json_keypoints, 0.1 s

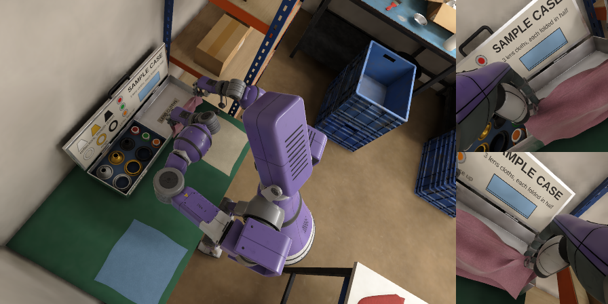R 492 -358 124, 24 -5 -97, 97 -8 24, 0, tips 17 44 122, 22 57 126, 5 57 125, -12 50 122. L 503 -178 127, 20 -1 -98, -98 8 -20, 0, tips 17 -49 120, 22 -62 125, 4 -53 124, -12 -56 122. Base. Camera 286 356 1175, -4 -45 -89, -87 -42 25
{"right": {"points": [464.1, -352.5, 240.6, 482.8, -357.4, 121.8, 502.1, -358.9, 126.6], "thumb": [17.3, 43.8, 122.1], "index": [22.3, 57.1, 125.9], "middle": [5.4, 57.3, 125.3], "ring": [-12.2, 50.0, 121.7]}, "left": {"points": [478.3, -176.3, 244.0, 492.8, -177.1, 124.5, 512.3, -178.7, 128.5], "thumb": [17.4, -49.3, 120.2], "index": [21.7, -62.1, 124.8], "middle": [4.0, -53.3, 123.6], "ring": [-12.0, -55.6, 121.7]}, "base": [0.0, 0.0, 0.000]}

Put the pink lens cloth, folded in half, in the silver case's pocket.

{"right": {"points": [472.9, -353.2, 228.4, 490.4, -357.9, 109.4, 509.8, -359.5, 114.0], "thumb": [21.1, 78.5, 100.5], "index": [18.7, 29.7, 111.9], "middle": [5.2, 45.0, 119.0], "ring": [-12.2, 49.9, 121.7]}, "left": {"points": [487.7, -177.1, 232.8, 502.2, -178.0, 113.3, 521.7, -179.5, 117.4], "thumb": [17.3, -58.1, 116.1], "index": [20.2, -53.0, 121.5], "middle": [4.3, -51.5, 122.7], "ring": [-12.1, -55.5, 121.8]}, "base": [-0.1, 0.0, 0.000]}
